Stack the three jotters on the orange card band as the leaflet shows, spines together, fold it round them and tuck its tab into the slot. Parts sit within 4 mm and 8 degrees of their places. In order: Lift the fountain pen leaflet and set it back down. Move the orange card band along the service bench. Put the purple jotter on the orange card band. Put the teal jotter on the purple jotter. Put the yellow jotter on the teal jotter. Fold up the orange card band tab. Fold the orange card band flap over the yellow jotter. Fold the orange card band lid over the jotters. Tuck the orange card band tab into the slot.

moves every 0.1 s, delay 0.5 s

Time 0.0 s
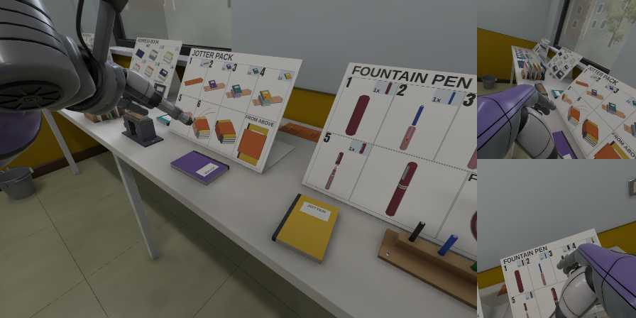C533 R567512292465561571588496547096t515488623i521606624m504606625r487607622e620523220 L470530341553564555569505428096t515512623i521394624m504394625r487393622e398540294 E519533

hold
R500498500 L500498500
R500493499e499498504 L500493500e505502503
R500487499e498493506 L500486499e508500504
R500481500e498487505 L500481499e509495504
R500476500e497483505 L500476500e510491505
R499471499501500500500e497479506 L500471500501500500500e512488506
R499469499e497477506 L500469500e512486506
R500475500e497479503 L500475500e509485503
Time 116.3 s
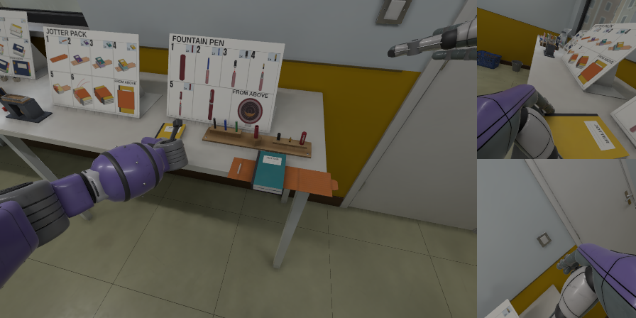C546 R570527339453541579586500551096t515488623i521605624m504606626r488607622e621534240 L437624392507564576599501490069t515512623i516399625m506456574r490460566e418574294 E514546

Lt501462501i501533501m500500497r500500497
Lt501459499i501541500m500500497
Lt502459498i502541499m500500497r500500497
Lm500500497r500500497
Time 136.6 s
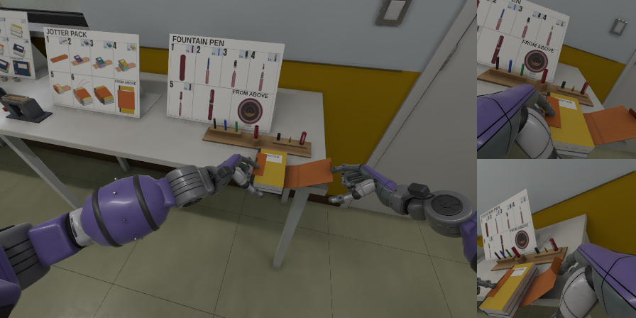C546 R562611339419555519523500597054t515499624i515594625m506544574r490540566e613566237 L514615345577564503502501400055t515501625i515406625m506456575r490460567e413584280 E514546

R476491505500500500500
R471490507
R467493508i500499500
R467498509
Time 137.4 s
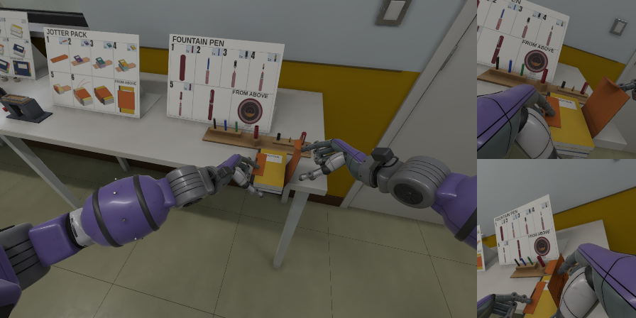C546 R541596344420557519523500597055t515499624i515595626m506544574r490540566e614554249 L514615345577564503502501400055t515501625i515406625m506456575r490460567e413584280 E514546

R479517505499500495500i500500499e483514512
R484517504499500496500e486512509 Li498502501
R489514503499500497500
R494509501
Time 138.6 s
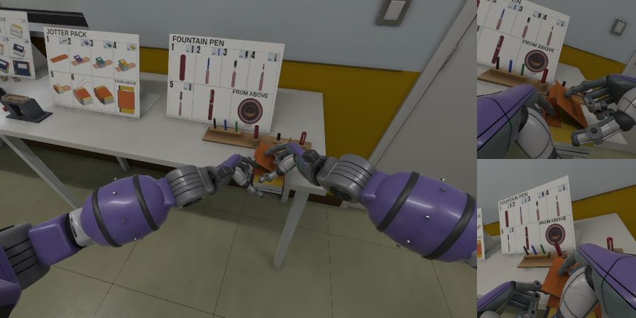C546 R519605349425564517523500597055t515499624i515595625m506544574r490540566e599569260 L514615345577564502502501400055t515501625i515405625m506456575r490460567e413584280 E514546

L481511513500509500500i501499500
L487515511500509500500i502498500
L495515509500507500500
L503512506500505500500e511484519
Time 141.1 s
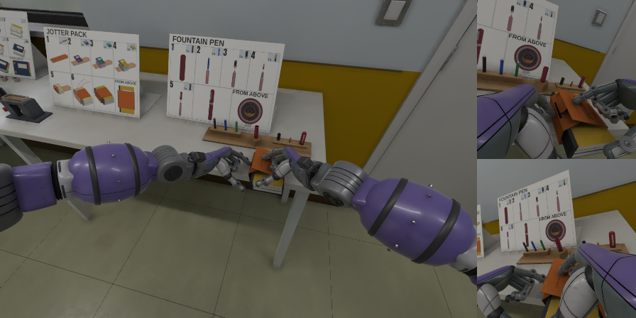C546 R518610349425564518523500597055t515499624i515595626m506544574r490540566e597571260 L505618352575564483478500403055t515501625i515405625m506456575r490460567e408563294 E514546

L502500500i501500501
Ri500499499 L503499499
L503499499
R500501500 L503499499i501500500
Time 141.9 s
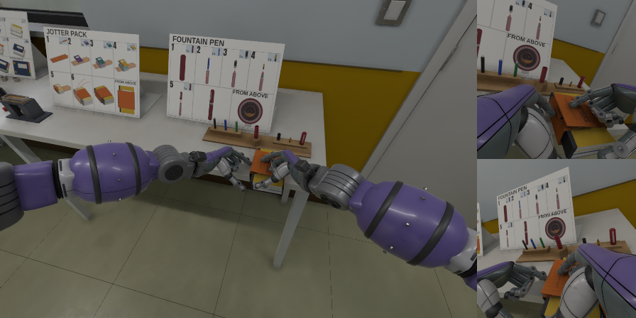C546 R517612349425564518523500597055t515499624i515595625m506544574r490540566e596573260 L506618352575564483477500403055t515501625i515406626m506456575r490460567e408563295 E514546

R500508500i499500501 L501500500
R500508500
Li502501500
Ri498501500
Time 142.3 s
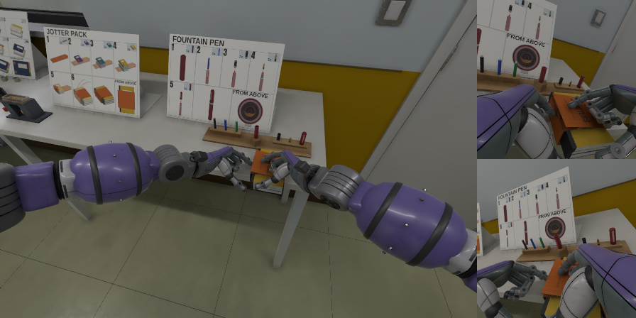C546 R517613349425564518523500597055t515499624i515594625m506544574r490540566e596573260 L506618352575564483477500403055t515501625i514405626m506456575r490460567e408564295 E514546

Ri497501499
hold
R499504499i496502499 L500499500
R500498499 L494497501
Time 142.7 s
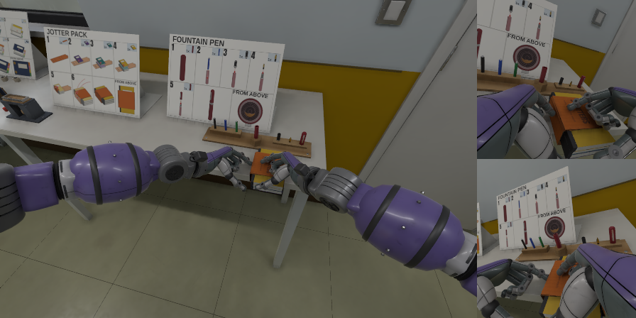C546 R518614350425564519523499597054t515499624i517594626m506544574r490540566e595574260 L506618352575564483477500403055t515501625i514405625m506456575r490460567e408564295 E514546

R501490499 L486495501500500500500i502501500
R506482497498501499500 L477491500500498500500
R512477493499503500500 L472485497500495500500i499500500
R524478486500506500500e521491482 L468478494500492500500
R535480479500508500500i502499500e527491472 L465473491500489500500
R541481475500510500500e528490466 L466471490500487500500i499500500
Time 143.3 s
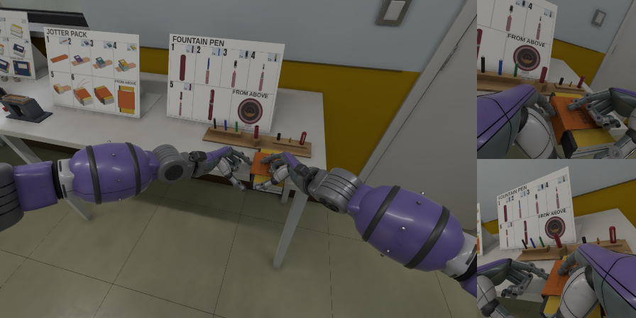C546 R517614349425564518523499597055t515499624i515595625m506544574r490540566e595574259 L505617352575564483477500403055t515501625i516406625m506456575r490460567e408563295 E514546

R541482475500510501500 L470474491500488500500
R540483477500509500500 L476479493500491500500
R537485479499508500500 L483486496500494500500
R530487483500507500500 L491493498
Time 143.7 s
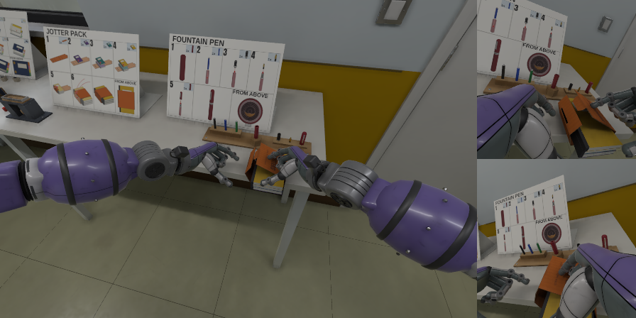C546 R523606346426564521527500596055t515499624i513595625m506544574r490540566e601571256 L495612352576564487483500401054t515501625i516406625m506456575r490460567e399559288 E514546

R520491488500505500500 L498498499499499499500
R511496494
L500500500500500500500
hold
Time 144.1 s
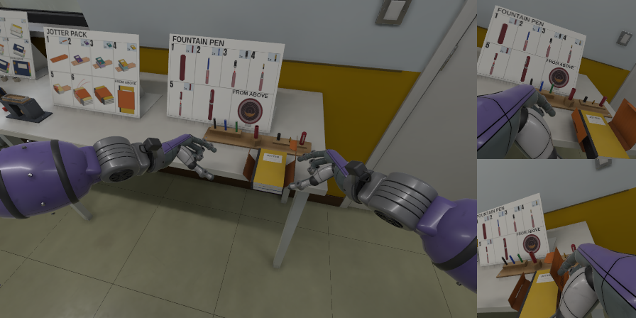C546 R538599338429564530539500592055t515499624i515594625m506544574r490540566e611566242 L483601349576565499499501400054t515501625i515406625m506456575r490460567e389555277 E514546

hold
L508510503500503500500
L516520506500506500500
L525530510500508500500
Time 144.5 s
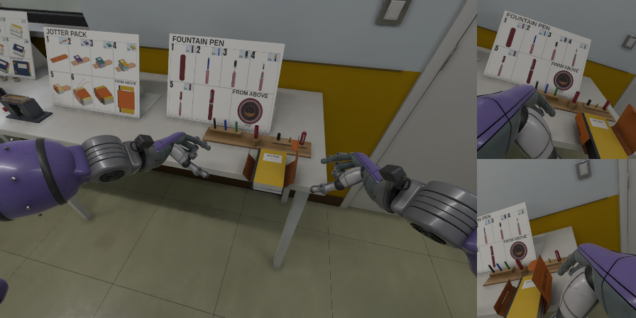C546 R549594332433565536547500588055t515499624i515594625m506544574r490540566e616562233 L480599348577564502503500400054t515501625i515406625m506456575r490460567e387553275 E514546

R500501502500499501500 L529534511500510500500
R498503508500494502500 L531536510500511500500e528506533
R497506515501489504500 L529532509500511500500e529495536
R497507519502486504500 L524523507500509500500
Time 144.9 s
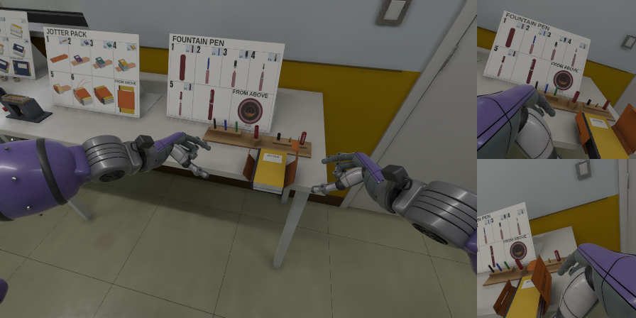C546 R549594332433565536547500588055t515499624i515594625m506544574r490540566e616562233 L481600348576564501501500400054t515501625i515406625m506456575r490460567e388554276 E514546

R497507518502487504500 L520515503500507500500e523482530
R496505517502489504500e499482525 L516509500500504501500e517487521
R493503515501492503500 L514501499500502501500e508507503
R490500513501495502500 L512495497e501521490
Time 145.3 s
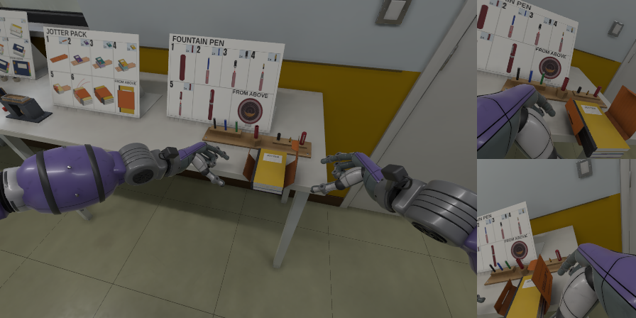C546 R549595333431564534544501590055t515499624i515594625m506544574r490540566e616562234 L492613352576564491488500401054t515501625i515406625m506456575r490460567e398560286 E514546

R485501508 L511495496e500522489
R483500506 L510495498
R480501506 L506497499
R476502506
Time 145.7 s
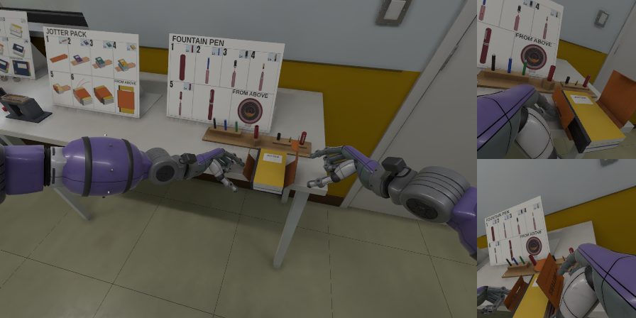C546 R546598339422559522527501596055t515499624i515594625m506544574r490540566e616556242 L501620353575564483477501403054t515501625i515406625m506456575r490460567e407554299 E514546

R475504506500500499500 L500500500i501499500
R474506506500500498500
R475507506499501498500
R477509506499501497500
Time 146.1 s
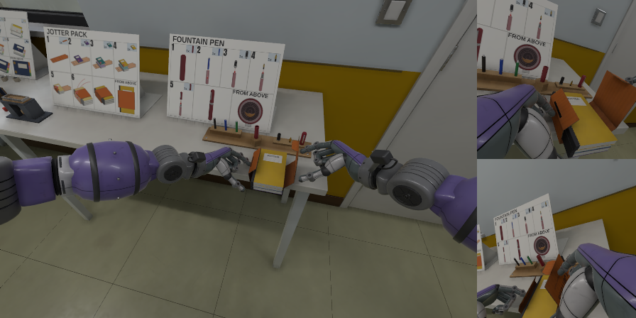C546 R541598344420557519523500597055t515499624i515594625m506544574r490540566e613556249 L506618352575564482477500403054t515501625i514406625m506456575r490460567e408562296 E514546

R479511505499500496500
R482511504499500495500 Li501500500
R486511503499500496500
R489511502
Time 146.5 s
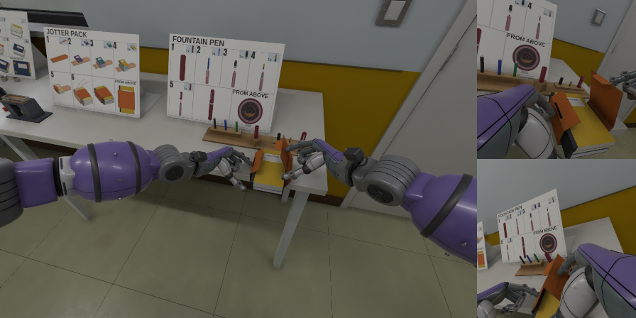C546 R531599346421558518522500597055t515499624i515594625m506544574r490540566e608563253 L506618352575564482477500403055t515501625i515405625m506456575r490460567e408562296 E514546

R492510502500500499500
R494508501
hold
R499502500
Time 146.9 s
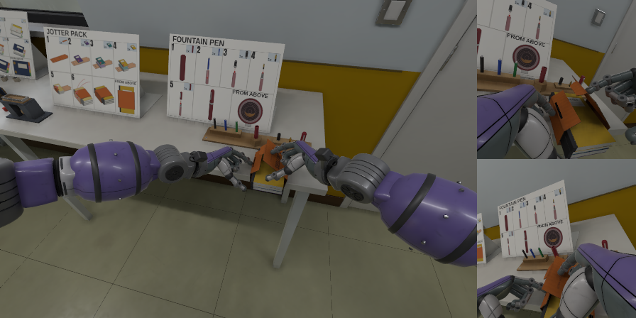C546 R523603348424562518523501597055t515499624i515594625m506544574r490540566e601569258 L506618352575564482477500403055t515501625i515405625m506456575r490460567e408562296 E514546

hold
Li500501501
R500501500
R499504500 L499500500
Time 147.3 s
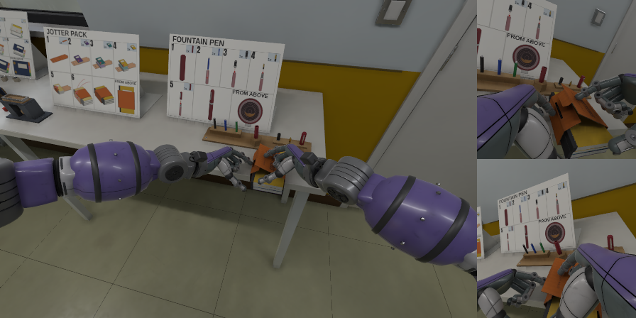C546 R519608349425564517523500597055t515499624i515594625m506544574r490540566e598572259 L506618352575564482477500403055t515501625i516405625m506456575r490460567e408562296 E514546

R498507500 L498501500
R498508501 L498501500i499500500
R499507501e499500502 Li499500499
R499508500
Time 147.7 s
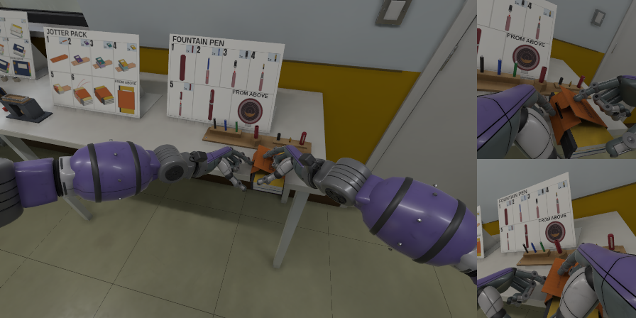C546 R519608349425564517523500597055t515499624i515594625m506544574r490540566e597572259 L506618352575564482477500403055t515501625i516405626m506456575r490460567e408562296 E514546

R500507500
Li501501500
hold
hold
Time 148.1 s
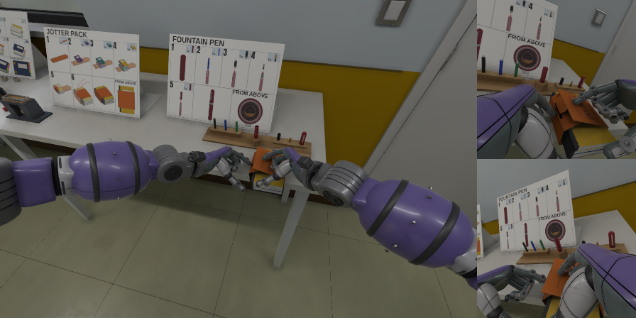C546 R518610349425564518523500597055t515499624i515594625m506544574r490540566e596573259 L505618352575564483477500403055t515501625i515405626m506456575r490460567e408562296 E514546

hold
hold
L502499500i501501500
R500501500 L503499499
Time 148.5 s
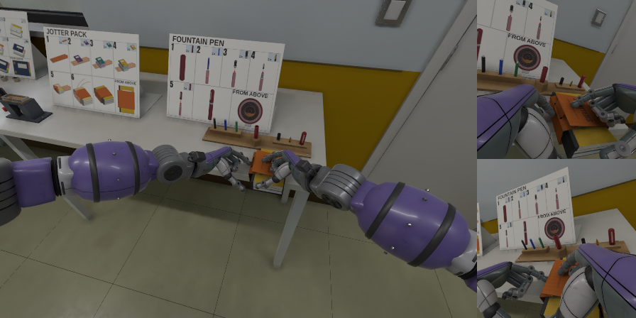C546 R518612349425564518523500597055t515499624i515594625m506544574r490540566e596573259 L506618352575564482477500403055t515501625i514405625m506456575r490460567e408562295 E514546

R500503500i500501501
R501505500
R501506500
R502506500i499500500 Li501500501
R501505500 Li500500501
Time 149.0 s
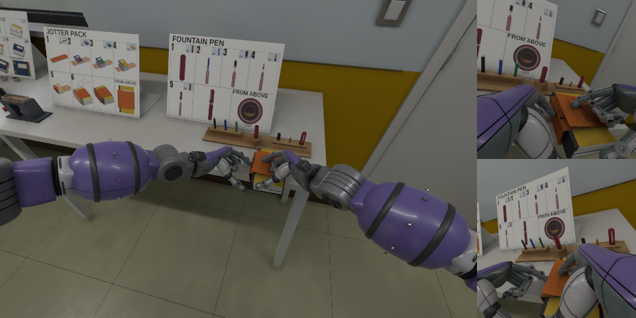C546 R518612349425564518523500597055t515499624i515594625m506544574r490540566e596573259 L506618352575564482477500403054t515501625i515406625m506456575r490460567e408562296 E514546

R501506499
Ri498500499
hold
R501504500i497499499
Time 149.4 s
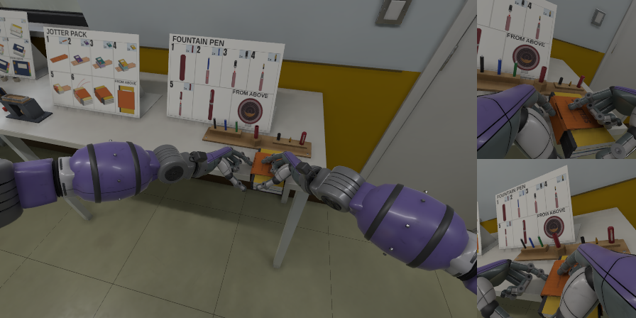C546 R518614349425564518523500597055t515499624i516595626m506544574r490540566e596574259 L506618352575564482477500403054t515501625i515406625m506456575r490460567e408562295 E514546

hold
R501503500i496498499
R501499500 Li500500499
R501495500i496498500
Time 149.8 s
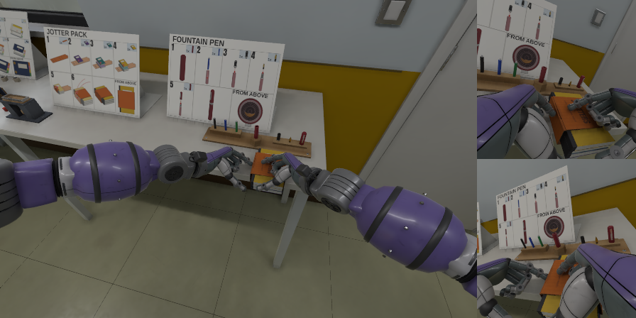C546 R518615349425564518523499597055t515499624i517596626m506544574r490540566e596574259 L506618352575564482477500403055t515501625i515406626m506456575r490460567e408562296 E514546

R501492500
R500490500
Ri502500500
hold
hold
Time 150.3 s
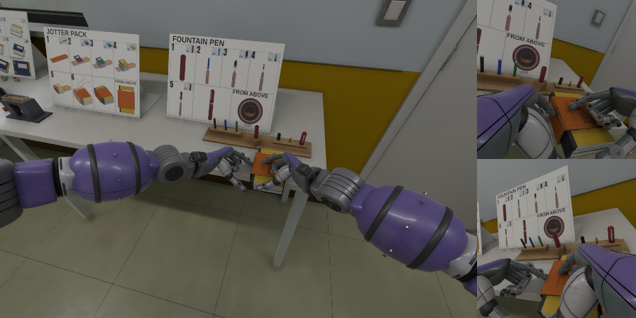C546 R519614349425564518523500597055t515499624i515595625m506544574r490540566e596574259 L506618352575564482477500403054t515501625i515406625m506456575r490460567e408562295 E514546

hold
R502491498500501500500 L493498501
R507483494500503500500 L484495502
R520479487500506500500 L476489501500497500500
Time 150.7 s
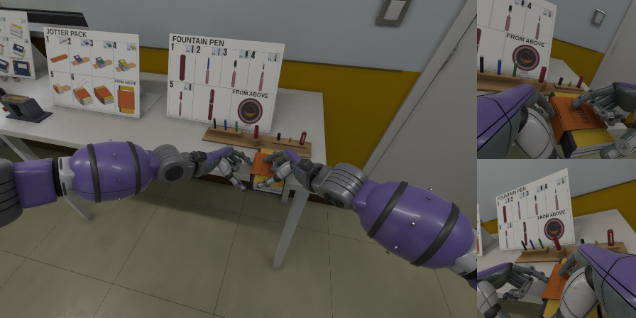C546 R519611349425564517523500597054t515499624i514594625m506544574r490540566e597573259 L506618352575564482477500403054t515501625i515406625m506456575r490460567e408562295 E514546

R533482480500508500500 L472484497500495500500
R542482476500509500500e529490466 L468478492500491500500
R543482475500510500500e528486465 L466473491500488500500
R540482476500510500500e525484466 L466472491500487500500
R538483477500509500500 L469473492500488500500
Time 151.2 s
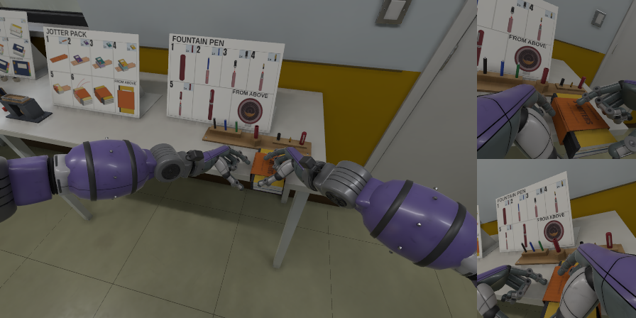C546 R520608348426564519525500597054t515499624i515594625m506544574r490540566e598572258 L504617352575564482477500403054t515501625i515406625m506456575r490460567e407559295 E514546

R531487482500507500500 L476480493500491500500
R522491488500505500500 L484486495500494500500
R511496494 L491493498
hold
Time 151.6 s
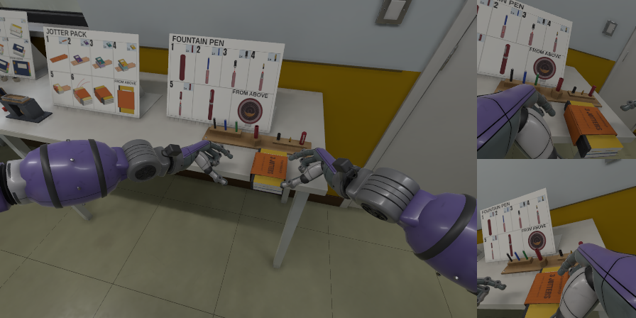C546 R535600340429564528537500593054t515499624i515594625m506544574r490540566e608569245 L491608351576564491488500401055t515501625i515406625m506456575r490460567e396558285 E514546

R500500500 L500500500
hold
hold
hold
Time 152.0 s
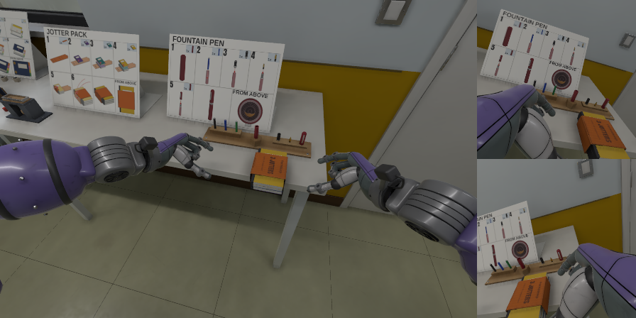C546 R548595332432564536547500588054t515499624i515594625m506544574r490540566e615563234 L481599348576565502502501400055t515501625i515406625m506456575r490460567e388553276 E514546

hold
hold
hold
hold
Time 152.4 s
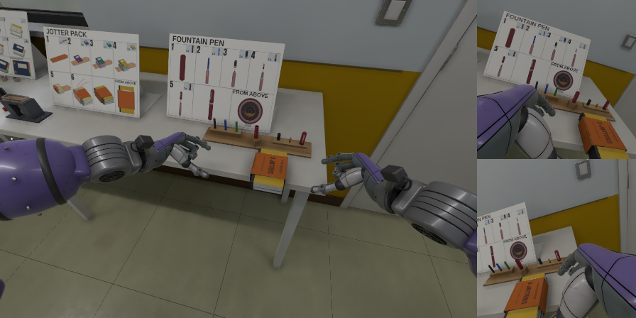C546 R549594332433564536547500588054t515499624i515594625m506544574r490540566e616563233 L480599348576564502502501400054t515501625i515406625m506456575r490460567e387553276 E514546

hold
hold
hold
hold
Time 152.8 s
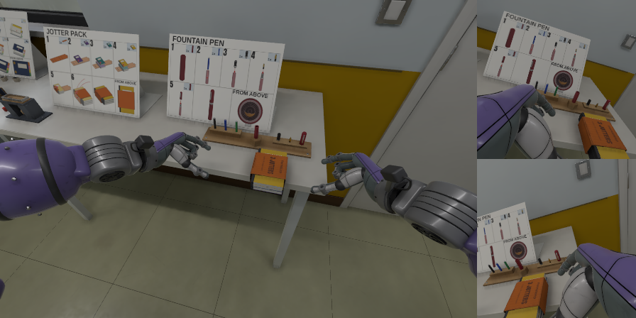C546 R549594332433564536547500588054t515499624i515594625m506544574r490540566e616563233 L480599348576564502502501400054t515501625i515406625m506456575r490460567e387553276 E514546

hold
hold
hold
hold
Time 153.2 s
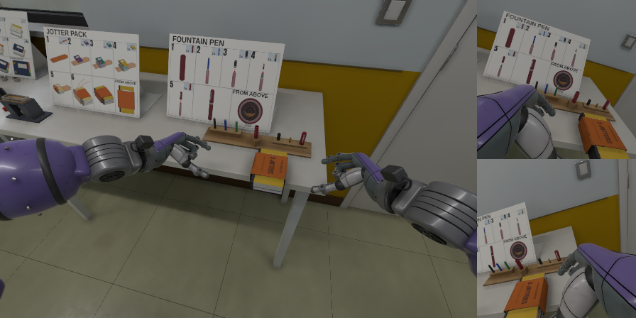C546 R549594332433564536547500588054t515499624i515594625m506544574r490540566e616563233 L480599348576564502502501400054t515501625i515406625m506456575r490460567e387553276 E514546

done
